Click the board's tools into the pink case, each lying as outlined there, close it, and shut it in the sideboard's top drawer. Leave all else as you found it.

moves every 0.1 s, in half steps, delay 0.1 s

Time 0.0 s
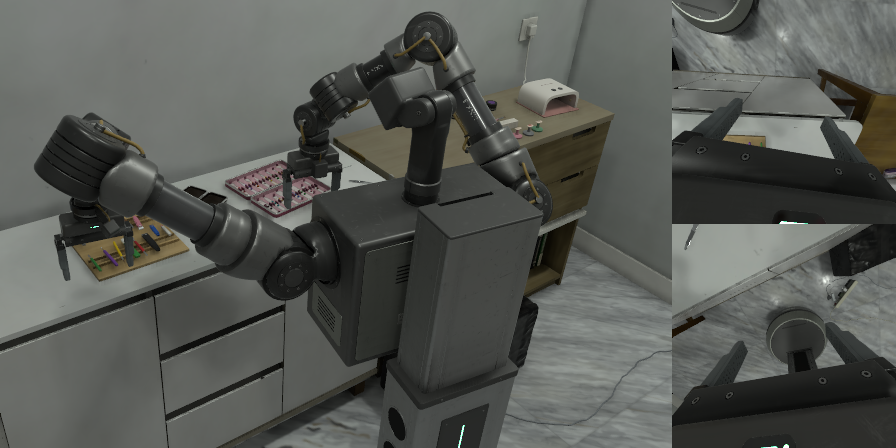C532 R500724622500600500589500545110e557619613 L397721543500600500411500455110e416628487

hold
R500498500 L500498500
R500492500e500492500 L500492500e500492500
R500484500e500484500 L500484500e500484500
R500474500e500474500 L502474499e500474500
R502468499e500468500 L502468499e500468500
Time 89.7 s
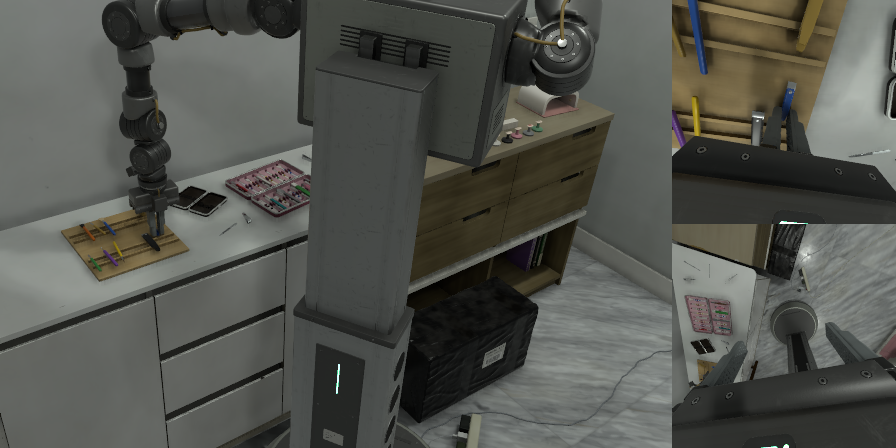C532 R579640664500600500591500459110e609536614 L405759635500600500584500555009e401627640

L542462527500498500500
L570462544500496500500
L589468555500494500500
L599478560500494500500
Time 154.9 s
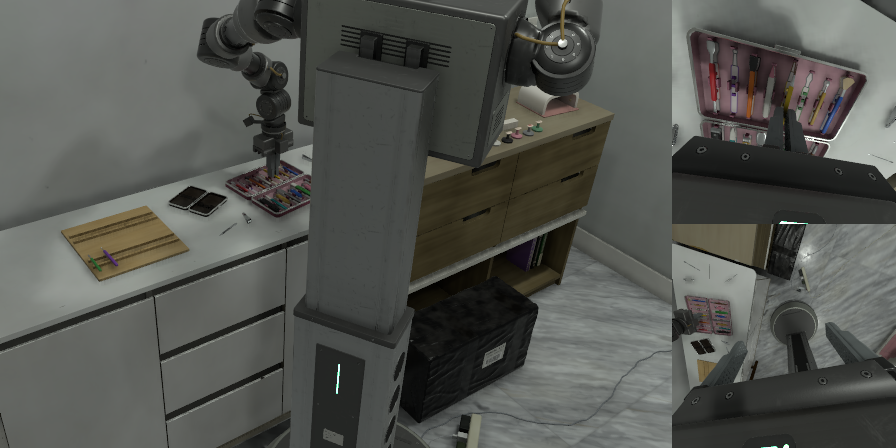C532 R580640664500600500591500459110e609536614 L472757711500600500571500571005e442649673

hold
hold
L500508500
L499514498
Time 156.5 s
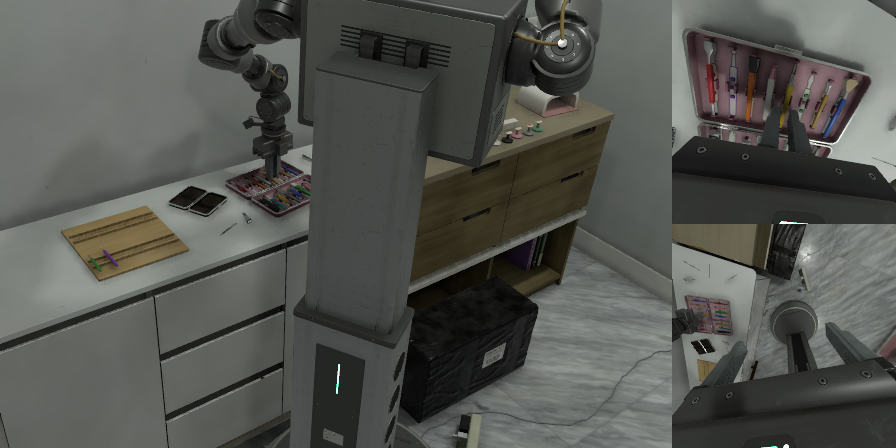C532 R580640664500600500591500459110e609536614 L471758711500600500571500571012e443650673

L487500512
hold
hold
L500500500500500500488
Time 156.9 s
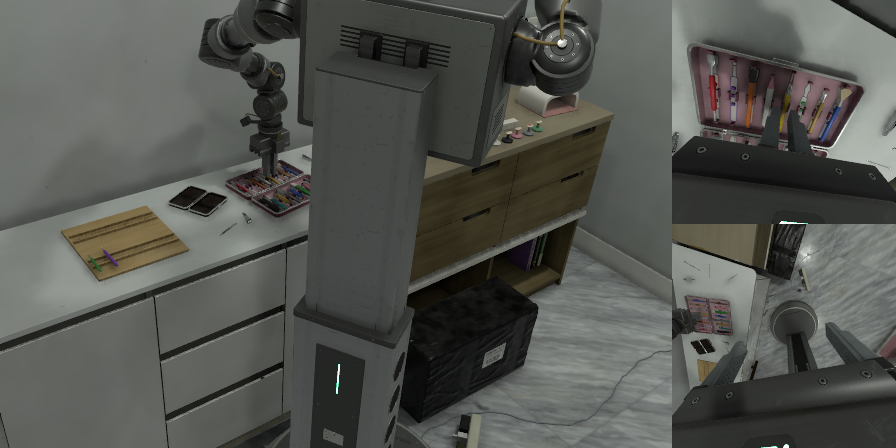C532 R579640664500600500591500459110e609536614 L469758713500600500571500571012e443649673

hold
hold
hold
hold
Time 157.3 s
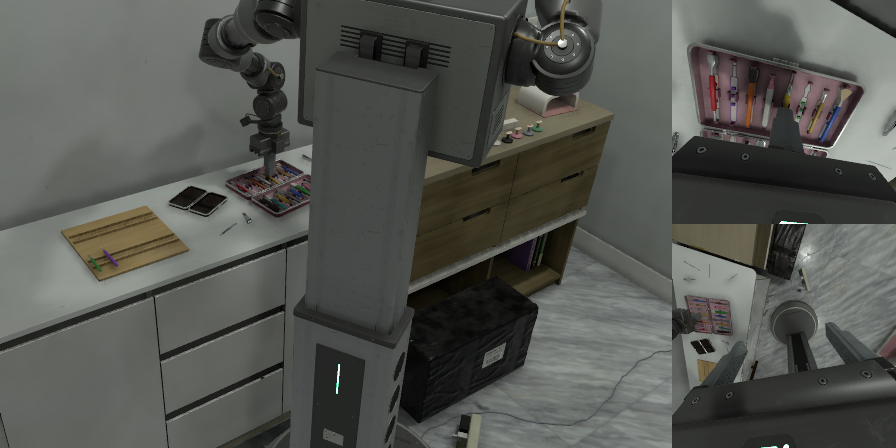C532 R579640663500600500591500459110e609536614 L469758713500600500571500571000e443649673

L500506500
L500514500
L501520498
L502520499
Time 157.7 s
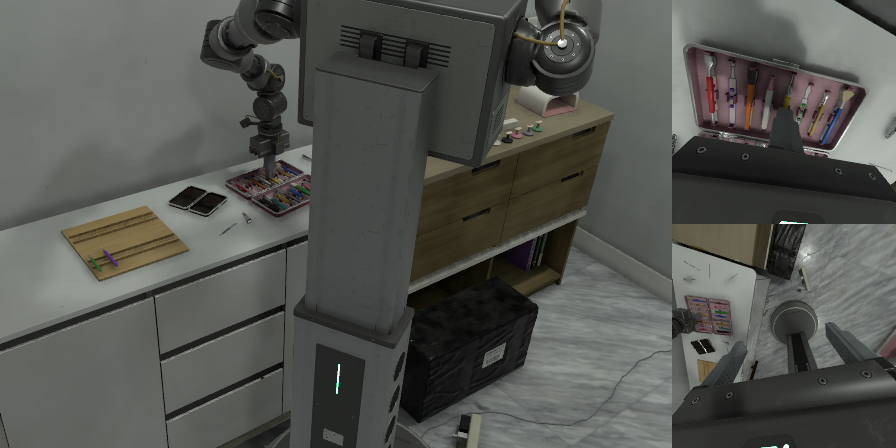C532 R579640663500600500591500459110e609536614 L469759713500600500571500571000e444650673

L501518498
hold
hold
L501506498
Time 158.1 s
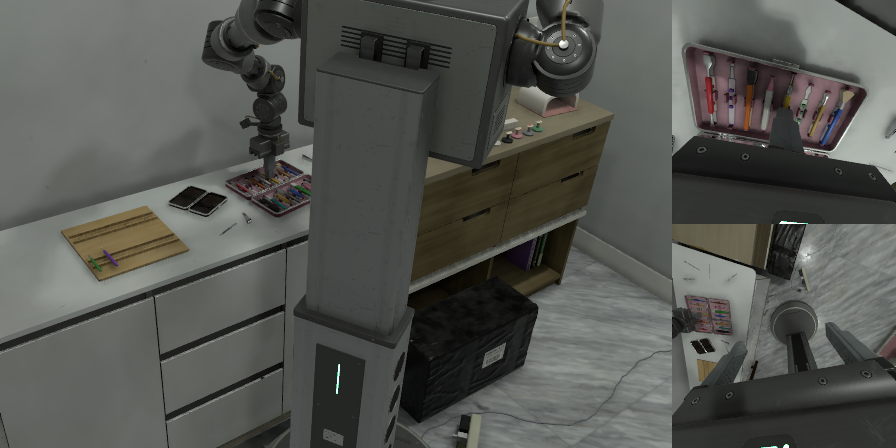C532 R580640663500600500591500459110e609536614 L469759713500600500571500571000e445650673

L498492494
L484472475
L463454453500500500514
L443452427500502500500e406450466
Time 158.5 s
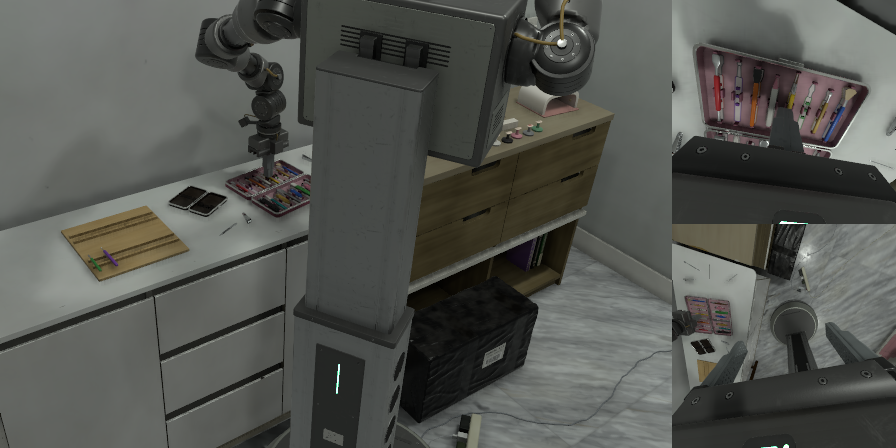C532 R580640664500600500591500459110e609536614 L467756710500600500571500571000e441649672

L434464413e406448457
L428476407500504500500
L428486407
L428494405
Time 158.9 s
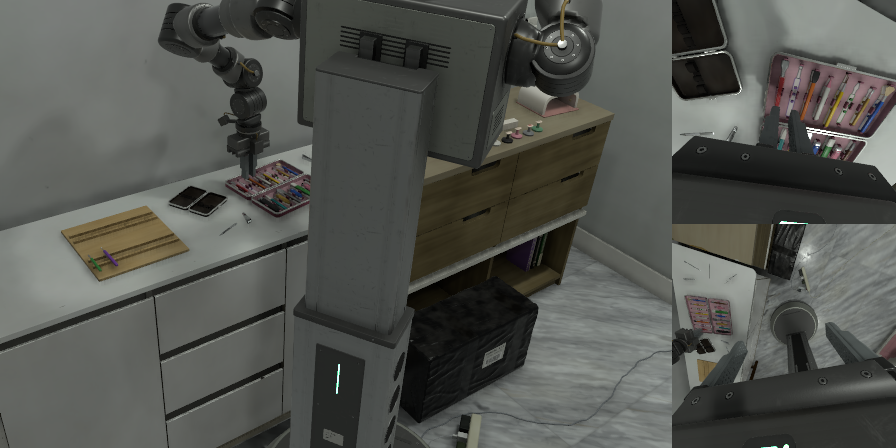C532 R579640663500600500591500459110e609536614 L454750693500600501572500569014e423639664

L427498403499502498500
L428500405499504498500
L426498405500504500500
L425500403500504500500
